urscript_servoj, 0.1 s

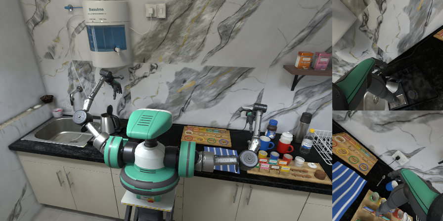R joints 121 90 -76 81 88 -88 -10, 436 -591 308, 3 -4 -100, 100 -1 3, 96, tips 15 -12 123, 21 106 124, 4 106 125, -13 107 122, -28 104 102. L joints 148 60 -94 79 95 -98 19, 490 365 454, 0 0 -100, -100 0 0, 96, tips 15 12 123, 21 -106 124, 4 -106 125, -13 -107 122, -28 -104 102. Torso joints 233. Base. Camera -801 -245 1010, 88 16 -45, 18 -98 -1
servoj([2.1097, 1.5724, -1.3223, 1.4085, 1.5339, -1.5412, -0.1796]) # right
rq_move(0) # right
set_thumb([0.015, -0.012, 0.123]) # right
set_index([0.021, 0.106, 0.124]) # right
set_middle([0.004, 0.106, 0.125]) # right
set_ring([-0.013, 0.107, 0.122]) # right
set_little([-0.028, 0.104, 0.102]) # right
servoj([2.5788, 1.0470, -1.6445, 1.3789, 1.6590, -1.7106, 0.3350]) # left
rq_move(0) # left
set_thumb([0.015, 0.012, 0.123]) # left
set_index([0.021, -0.106, 0.124]) # left
set_middle([0.004, -0.106, 0.125]) # left
set_ring([-0.013, -0.107, 0.122]) # left
set_little([-0.028, -0.104, 0.102]) # left
set_torso([0.233])
set_base([0.000, 0.000, 0.0000])

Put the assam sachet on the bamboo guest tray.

servoj([2.1080, 1.5820, -1.3151, 1.3902, 1.5563, -1.5748, -0.1731]) # right
